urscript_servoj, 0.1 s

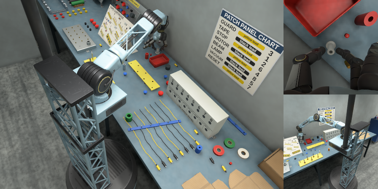R joints -9 76 24 50 -27 58 -97, 913 282 53, 0 0 -100, -60 80 0, 32, tips 0 -29 176, 30 122 159, 0 27 178, -30 122 159. Torso joints 672. Base. Camera -343 -671 1228, 49 43 -76, 71 -70 6
servoj([-0.1498, 1.3192, 0.4176, 0.8780, -0.4740, 1.0178, -1.6913])
rq_move(201)
set_thumb([0.000, -0.029, 0.176])
set_index([0.030, 0.122, 0.159])
set_middle([0.000, 0.027, 0.178])
set_ring([-0.030, 0.122, 0.159])
set_torso([0.672])
set_base([0.000, 0.000, 0.0000])

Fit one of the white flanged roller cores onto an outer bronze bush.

servoj([-0.1507, 1.3199, 0.4171, 0.8806, -0.4746, 1.0124, -1.6899])
rq_move(212)
set_thumb([0.000, -0.024, 0.176])
set_index([0.030, 0.125, 0.156])
set_middle([0.000, 0.023, 0.178])
set_ring([-0.030, 0.125, 0.156])
set_base([0.000, 0.000, 0.0002])
